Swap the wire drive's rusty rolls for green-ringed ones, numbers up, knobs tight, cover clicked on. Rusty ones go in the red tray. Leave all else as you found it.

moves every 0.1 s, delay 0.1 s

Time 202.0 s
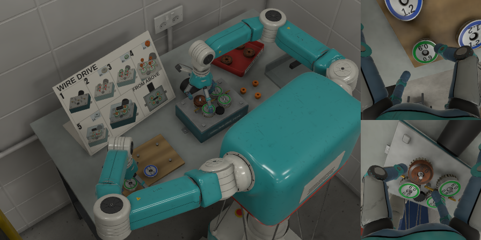C554 R520835522500600500593500537060t500463623i596500608m500537624r404500608e583783560 L456853443500600500551500586060t500536623i596500608m500463623r404500609e459776374

hold
hold
R501506500 L504505502
R501514500 L506512505
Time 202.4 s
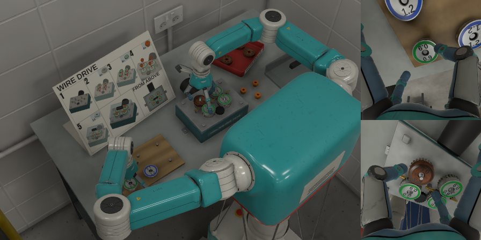C554 R520835522500600500593500536060t500463623i596500608m500537624r404500608e583784560 L456853443500600500551500586060t500536623i596500608m500463623r404500609e458776374

R501518500 L505517504
R500516499 L502517501
R501510499 L501510500
hold
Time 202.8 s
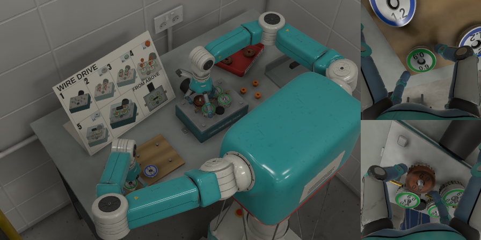C554 R520843522500600500593500536060t500463623i596500608m500537624r404500608e583788560 L458861444500600500551500586060t500536623i596500608m500463623r404500609e457781377

hold
hold
Rt500503501m500495500r499500500 Lt500496500m500504500
Rt500510501m500494500 Lm500505500
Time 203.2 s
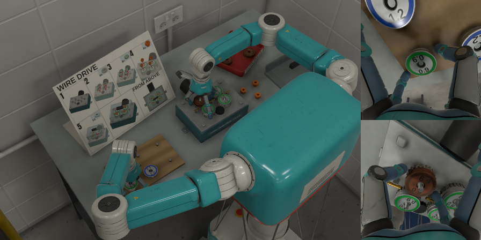C554 R520843522500600500593500536059t500464623i596500608m500536624r404500608e583788560 L457861444500600500551500586058t500536623i596500608m500464623r404500609e457781377

Rt500507501m500494500 Lt500496500m500505500
Rt500506500m500494500 Lt500496500m500505500
Rt500505498m500494498r501500501 Lt500496500m500505500
Rt500515494i499500501m500481492r503500502 Lt500499500m500501500
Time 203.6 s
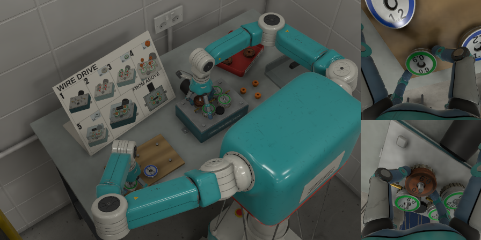C554 R520843522500600500593500536046t500470624i596500608m500529623r404500609e583788560 L457861444500600500551500586048t500531623i596500608m500470623r404500609e457781377

Rt500523489i497500503m500470485r505500505 Lt500487496i499500501m500519493r501500501
Rt500525488i495500504m500468483r505500504 Lt500471485i497500503m500539476r503500503
R501496499t500527486i495500504m500465480r505500504 L501496499t500461473i495500504m500549457r506500505
R501484499t500527486i495500504m500464479r505500504 L501483500t500464475i495500504m500546461r507500505
R502470501i495500504r505500504 L502467501t500465477i495500504m500546463r506500504
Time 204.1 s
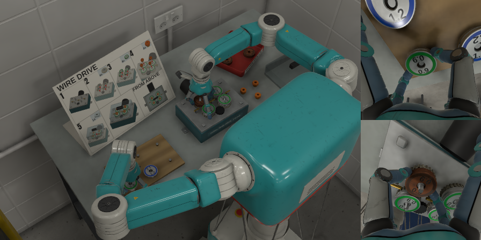C554 R520843522500600500593500536043t500472623i591500612m500528622r410500613e583787560 L457860444500600500551500586043t500528622i593500611m500472622r408500612e457779376

R511466513500499501500i494500504r506500504 L505453504500501500500t500466479i495500504m500546464r505500504
R520470528500498500500t500527486i494500504m500463478 L510445510500503500500i494500504m500547463r506500504
R527482540500498500500t500527485i494500503m500463477 L518448521500506500500i494500504
R530493545500498500500i494500503r504500502 L525457530500509500500i494500504m500547464
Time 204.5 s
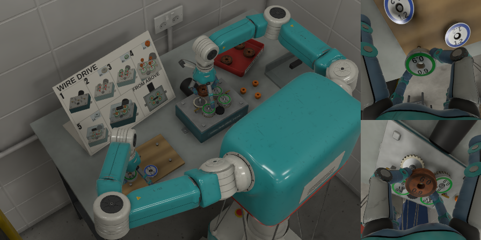C554 R526830531500600500593500538043t500472622i585500617m500528622r416500618e592781566 L460840448500600501554500584043t500528621i586500616m500472622r415500617e458773377

R532498548500497500500i494500503r504500502 L531471538499510500500i494500503r504500502e483504543
R533498548500497500500t500528485m500461476r504500502 L535482544499510500500i494500503m500546464r505500502e482508555
R533498548500497500500t500529484i497500502m500460474r504500502 L536491546500510500500t500467480i495500503r505500502
R532498548i497500502r504500502 L537496546500510500500i495500502m500546465r505500502
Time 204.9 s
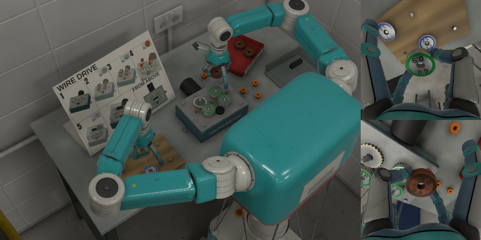C554 R538830548499600500591501541043t500473622i579500620m500529622r420500620e606781573 L472830462500600500564500577043t500527621i580500620m500472622r420500620e452775392

R532498547501498500500i497500502 L538498546500510500500
R533499548501497500500r503500501 L538498547501510500500
R532502547500497500500 L538498547501510500500
R531507545500497500500 L538498546500510500500
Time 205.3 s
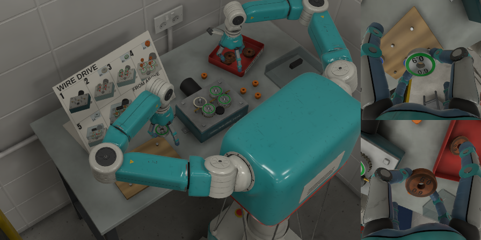C554 R553831572499600500589500545043t500473622i576500622m500529622r424500622e628781578 L490830485500600500576500565043t500528621i575500622m500472622r424500621e452781427

R528519541 L538498547500510500500
R524530535501498499500 L538498547501510500500
R516537523501497499500 L537498546501510500500
R509537513500497500500 L536498545501510500500
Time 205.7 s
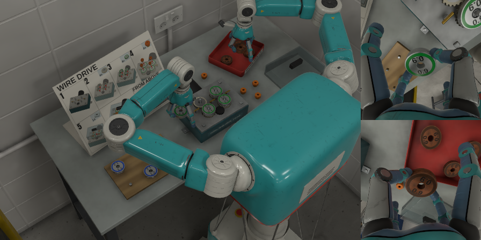C554 R564841588500600500588500548043t500473622i575500622m500529622r425500622e637787578 L506830505500600500585500553043t500528621i575500622m500472622r424500621e462782452

R504529505500498500500 L533500540501510500500
R502519501 L528503533500510500500
R500508498 L518508521500508500500
L508511509501505500500
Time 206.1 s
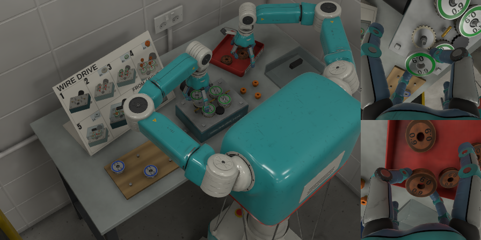C554 R566853591500600500586500551043t500473622i575500622m500529622r425500622e637791578 L519831521500600499592500540043t500528621i575500622m500472622r424500621e474783466

L502508501
L501502499501501500500
L501498499
R501498500500499501500
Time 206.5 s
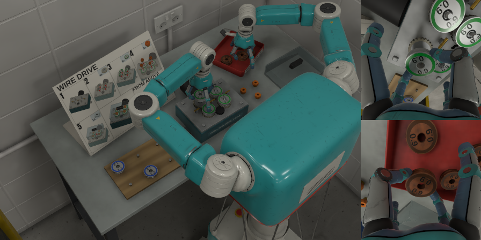C554 R566853590500600500586500550043t500473622i575500622m500529622r425500622e637791578 L520834522500600500593500536043t500528621i575500622m500472622r424500621e474785467

hold
hold
hold
R500500499 L501500499
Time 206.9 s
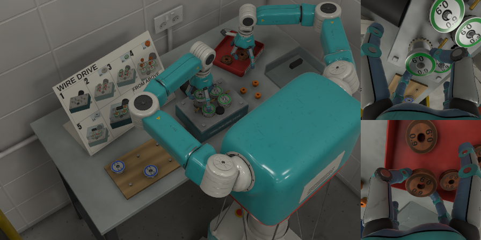C554 R566853590500600500586500551043t500473622i575500622m500529622r425500622e638791578 L520834522500600500593500536043t500528621i575500622m500472622r424500621e474785466

R500502499 L501502499
R501504499 L501504499
R501504499 L501503500
R500503499 L501503500
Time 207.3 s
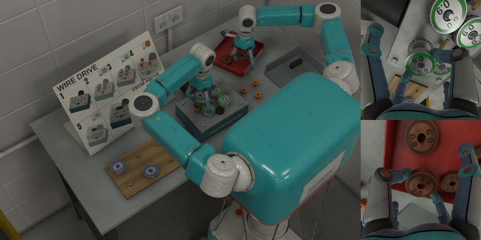C554 R566855590500600500586500551043t500473622i575500622m500529622r425500622e637792578 L520836522500600500593500536043t500528621i575500622m500472622r424500621e474786467

R500503499t500528485 L501503499
R501503499e498499500 L500503499
R501504499 L501503499
R501503500 L501503499
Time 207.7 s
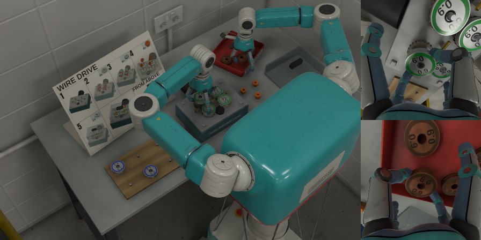C554 R566858590500600500586500551043t500472622i575500622m500528622r425500622e637792578 L520838523500600501593500536043t500528621i575500622m500472622r424500621e474787466

R501504499 L501504499t500468481m500546464
R500503499 L500503499
R500503499 L500503499
R501503499 L500503499
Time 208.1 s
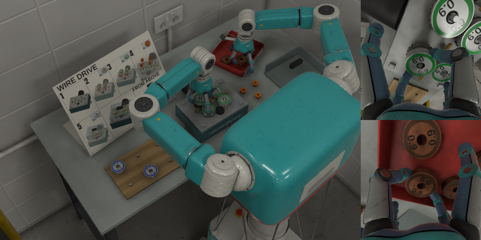C554 R566860590500600500586501551043t500472622i575500622m500528622r425500622e637794578 L520841523500600500593500536043t500528621i575500622m500472622r424500621e474788466

R501504499 L501503499
R501504499 L501504499
R500503499 L501504499
R500503499
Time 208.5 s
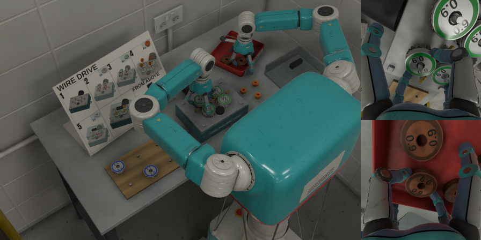C554 R566863590500600500586500551043t500472622i575500622m500528622r425500622e637795578 L520843523500600500593500536043t500528621i575500622m500472622r422500620e475789466

R501503499
R501501500
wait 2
L501498499
hold
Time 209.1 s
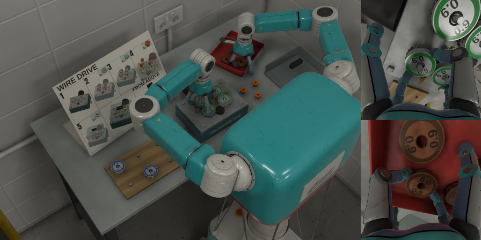C554 R566864590500600500586500551043t500472622i575500622m500528622r425500622e636796578 L520843523500600500593500536043t500528622i575500622m500472622r422500620e475789467

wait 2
R501500499t500525488m500465480 L501499499t500471485m500542471r502500501
Rt500511496m500483494 Lt500487496m500521492r501500501
Rt500499500m500500501 Lt500501500m500500501r501500500
R501500500500500500500t500498500m500502500 Lt500501500m500498500r501500500
Rt500498499m500503500 Lt500502500m500498500
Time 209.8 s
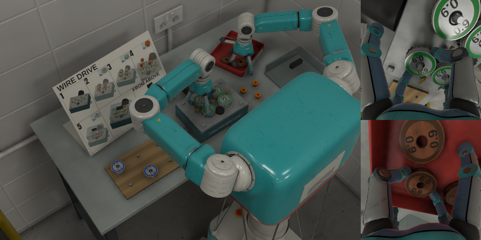C554 R566864590500600500586500551046t500469623i575500622m500529622r425500622e636796577 L520843523500600500593500536047t500530622i575500622m500469623r422500620e475789467

Rt500498499m500505500 L500499500t500503499m500497499
Rt500496500i509500495m500507501r491500496 Lt500506500i509500496m500495500r495500498
Rt500495501i512500494m500509501r488500494 Lt500505501i512500494m500495500r491500495
Rt500497501i514500491m500509502r488500493 Li514500492r485500491
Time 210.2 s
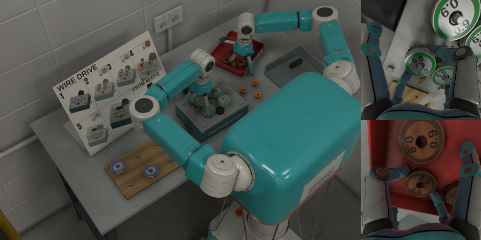C554 R566864590500600500586500551054t500465623i582500619m500532622r418500619e636796577 L520843523500600500593500536057t500535622i582500619m500465623r418500618e475789466

Rt500498501i510500493m500509502r490500493 Li511500493r490500493
Rt500498500i508500494m500508501r491500493 Li510500493r492500494
R501499499t500499500i508500493m500508501r492500494 L501498499r495500496
R501497499i507500494 L501496499i503500497
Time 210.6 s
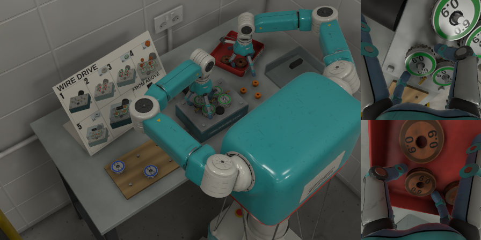C554 R566864590500600500586500551061t500463623i592500612m500538623r407500611e636796578 L520843523500600500593500536060t500536623i594500610m500463623r406500610e475789466

R501488499m500505501 L501487499i502500498
R500477499m500501501r499500499 L501478499i503500497
R500471499m500496500 L501472499i502500498
R501472499 L501472499
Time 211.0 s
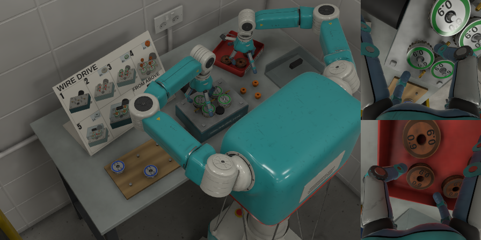C554 R566856590500600500586500551065t500463623i595500610m500541624r404500609e637792578 L520835522500600500593500536060t500536623i594500611m500463623r404500609e474785466

R501481499m500496499 L500481500
R500491499 L500492499
Li502500498
hold
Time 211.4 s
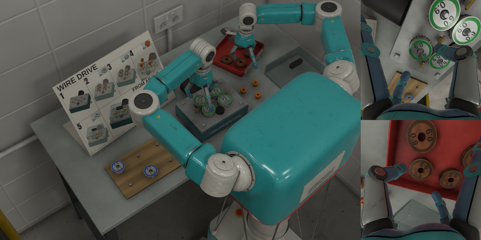C554 R566852590500600500586500551061t500463623i595500610m500537623r405500610e637790578 L520831522500600500593500536060t500536623i592500612m500463623r404500609e475782466

hold
Rt500497501i499500500m500503501r501500500 Li502500498
Rt500486503i493500505m500514503r507500505
Rt500474502i485500510m500526502r515500510 Li502500498
Rt500470499i482500510m500530499r518500510
Rt500479497i487500506m500522497r513500506
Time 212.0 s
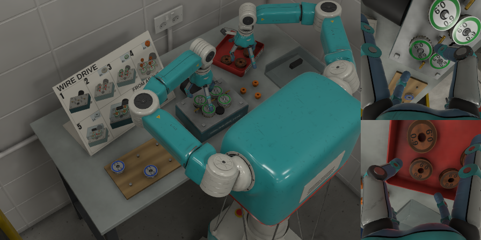C554 R566852590500600500586500551099t500443626i582500619m500556626r418500619e637790578 L520831522500600500593500536060t500536623i591500613m500463623r404500609e475782466

Ri494500502r506500502
Ri500500499m500505499r500500499
Ri502500498r497500498
Rt500502500i501500497m500497500r499500497 L501498499
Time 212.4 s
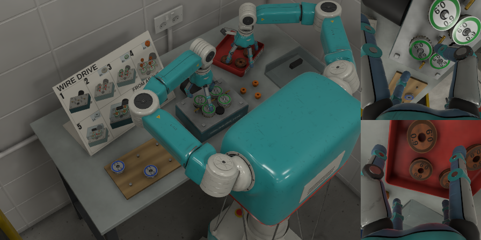C554 R566852590500600500586500551126t500428623i569500626m500572623r431500626e637790578 L520831522500600500593500536060t500536623i590500614m500463623r404500609e475782467

R501494499t500513500i493500497m500488500r507500497 L497493494
R501488499i492500497r509500497 L491487488
R500481496500499500500t500510499i494500497m500490499 L481489477
R500478491500497500500t500507500i492500499m500489500r508500499 L473495467
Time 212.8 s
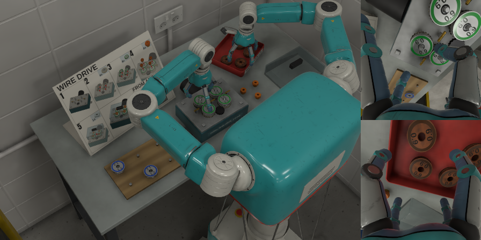C554 R566849590500600500586500551108t500440623i561500624m500561623r439500624e638788578 L517828519500600501593500536060t500536623i590500614m500463623r404500609e470781462

R500480486500491500500t500505500i489500500m500489500r511500500 L468498462
R500484481500484500500t500505500i488500500m500488500r512500500 L467499461
R501490478500480500500t500506500i488500500m500489500r511500500 L468499462
R501494477500479500500t500507500i488500500m500488500r511500500 L469499462
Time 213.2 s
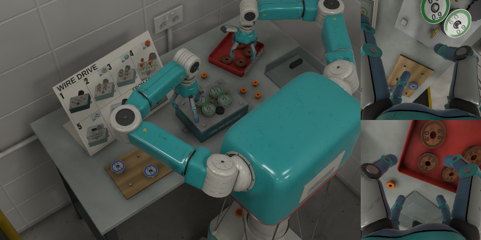C554 R566841584500600500576500565088t500447623i549500623m500548623r451500623e639785578 L503828504500600501593500536060t500536623i590500614m500463623r404500609e458781444

R500497476500479500500t500507500i488500500m500488500r512500500 L469498462
R500498475500479500500t500508500i488500500m500488500r512500500 L468498462
R500499475500480500500t500508500i488500500m500488500r512500500 L468499462
R500499475500480500500t500511500i488500500m500489500r512500500 L468499462
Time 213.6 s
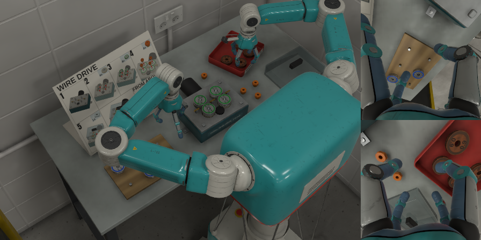C554 R565841574500600500552500585065t500456623i536500623m500535623r464500623e638785578 L489827488500600501593500536060t500536623i590500614m500463623r404500609e451781423

R500499475500479500500t500512500i494500500m500494500r506500500 L471499465
R500499475500479500500t500512500i495500500m500496500r506500500 L475499470
R500501476500480500500t500503499i494500498m500494498r507500498 L483503479
R501504476500480500500t500516494i474500488m500474488r526500488 L491507488
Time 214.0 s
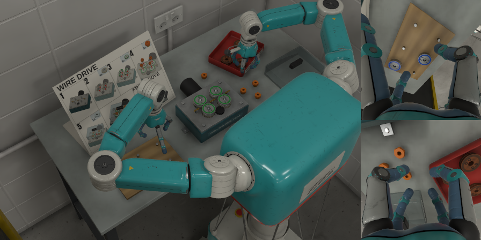C554 R565841563500600500524500597043t500470623i527500623m500526623r473500623e636786578 L477828474500600501593500536060t500536623i590500614m500463623r404500609e450779406

R501508477500480500500t500504499i498500499m500498499r502500499 L496506495
R500511480500479500500t500514495i485500493m500485493r516500493
R500515484500479500500t500497503i512500505m500513505r488500505
R500519487500480500500r489500504e495507500
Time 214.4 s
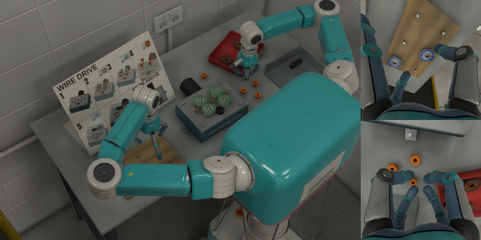C554 R565845554500600500493500600017t500481620i512500618m500512618r488500618e634789578 L475830472500600500593500536060t500536623i590500614m500463623r404500609e450780404

R501519492500480500500e495508499
R501517496500479500500i506500502e497509499
R501513498500482500500
R500509499500486500500
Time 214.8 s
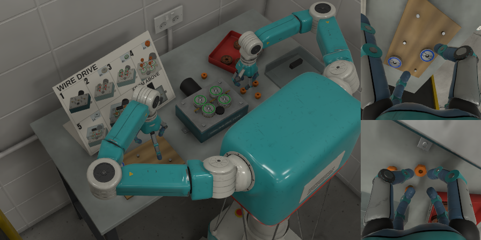C554 R565853551500600500463500593036t500475623i524500623m500525623r476500623e632792578 L476830472500600500593500536060t500536623i590500614m500463623r404500609e450780404

R500504499500491500500
hold
hold
R501506500
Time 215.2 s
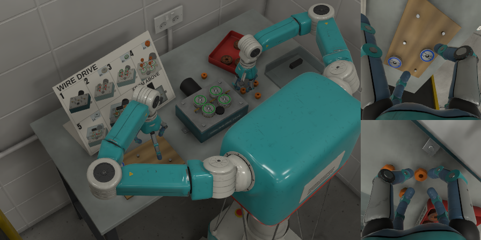C554 R565855551500600500453500589037t500475623i525500623m500525623r475500623e632793578 L476830472500600500593500536060t500536623i590500614m500463623r404500609e450780404

R500513500
R500517500
R500515499
R500508499
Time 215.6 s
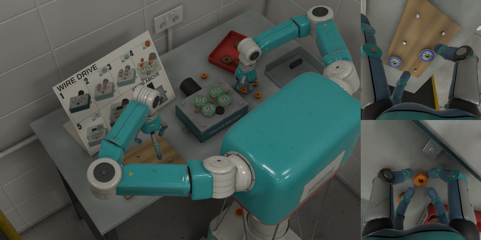C554 R565861551500600500454500589037t500475623i525500623m500525623r475500623e632797577 L476830472500600500593500536060t500536623i590500614m500463623r404500609e450780404

R501502499
hold
R501499500
hold
hold
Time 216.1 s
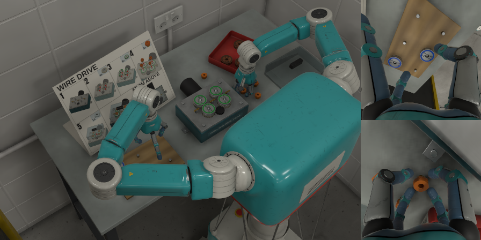C554 R565863551500600500454500589037t500475623i525500623m500525623r475500623e632797577 L476830472500600500593500536060t500536623i590500614m500463623r404500609e450780404

hold
R500499500
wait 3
R501499499500499500500t500505500i495500500m500496500r504500500
hold
R501499500500498500500t500505500i495500500m500496500r504500500
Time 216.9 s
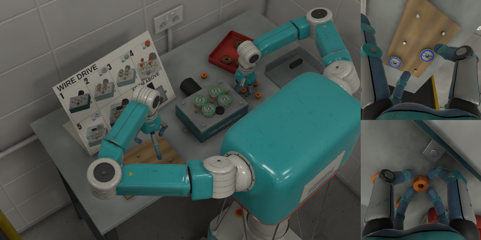C554 R565863551500600500453500588031t500479623i522500623m500523623r477500623e632797577 L476830472500600500593500536060t500536623i590500614m500463623r404500609e450780404

R500498500500498500500t500505500i495500500m500495500r505500500
R500498499500498500500t500505500i495500500
R500499499500498500500t500505500i495500500m500495500r505500500
R501499499500498500500t500502499i498500499m500498499r502500499
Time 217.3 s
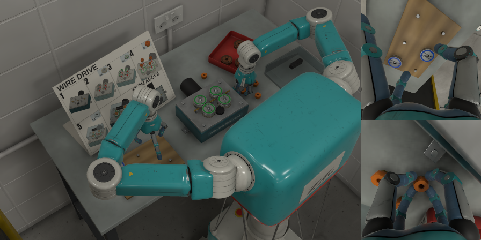C554 R565863551500600500450500587023t500483624i518500624m500520624r481500623e632797577 L476830472500600500593500536060t500536623i590500614m500463623r404500609e450780404

R501497500500498500500t500509495i487500493m500487494r512500494
R501485500500497500500t500516490i477500486m500477487r522500487
R500470499500493500500t500520488i472500482m500472482r528500483
R497457497500484500500
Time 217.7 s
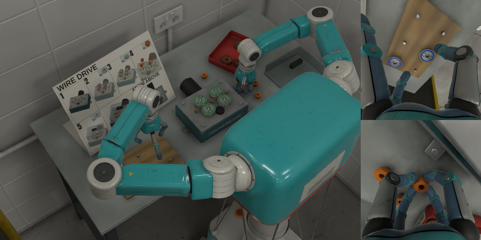C554 R565857551500600500445500584020t500485623i516500622m500518623r483500622e632794578 L476830472500600500593500536060t500536623i590500614m500463623r404500609e450780404

R493449495500476500500r526500484
R486448489500472500500
R477453483500471500500
R468464477500471500500
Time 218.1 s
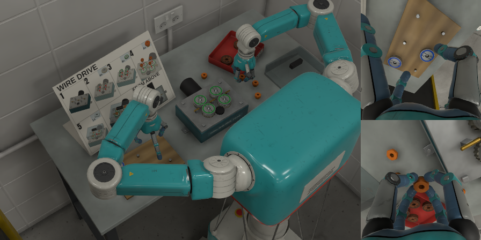C554 R559836547500600500417500556020t500485623i516500622m500518622r483500622e625783578 L476830472500600500593500536060t500536623i590500614m500463623r404500609e450780404

R461474473500471500500
R456485471500470500500e447493485
R454493470500471500500e449496482
R454497469500471500500
